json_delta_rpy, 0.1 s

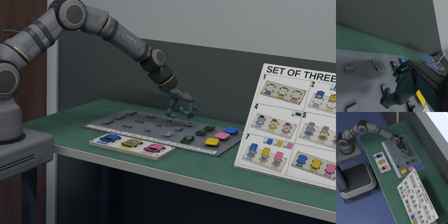R 567 -293 34, -1 2 -100, 57 -82 -2, 23, tips 14 15 91, 13 64 91, 5 36 63. Base. Camera -993 -1041 503, 86 44 -25, 47 -88 6

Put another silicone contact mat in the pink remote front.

{"arm": {"position": {"x": 11.1, "y": -0.8, "z": -3.0}, "rotation": {"roll": 0.1, "pitch": 0.1, "yaw": -2.5}}}
